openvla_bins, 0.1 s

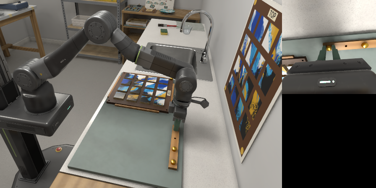R 152 136 856, -5 81 58, -20 56 -80, 19. Base. Camera 642, 5 -81 -58

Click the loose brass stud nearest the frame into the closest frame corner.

128 128 128 128 128 128 18 128 128 128
